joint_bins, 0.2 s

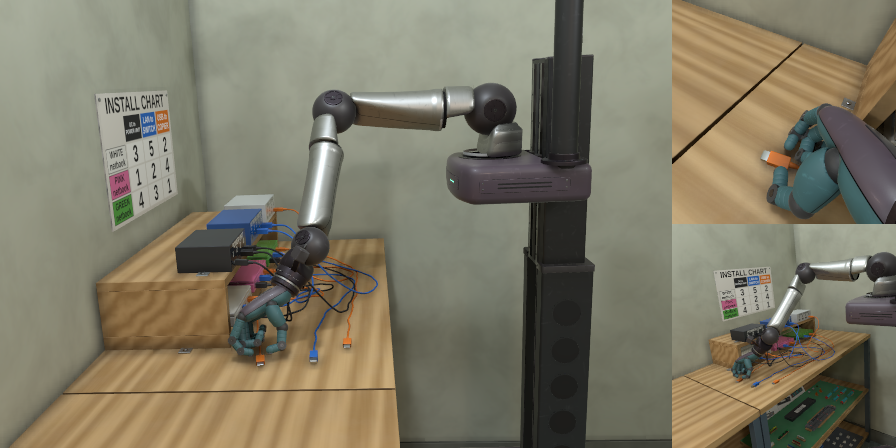R joints -1 88 44 83 21 -25 -33, 550 381 8, -9 47 -88, 98 18 0, 11, tips 17 28 107, 18 66 108, 6 44 74, -10 40 66, -21 39 59. Torso joints 847. Base. Camera 341 1432 496, 5 -97 -22, -100 -4 -5

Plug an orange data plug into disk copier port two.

128 131 128 125 125 129 128 31 128 128 128 128 128 128 128 128 128 128 128 128 128 128 128 128 128 128 128
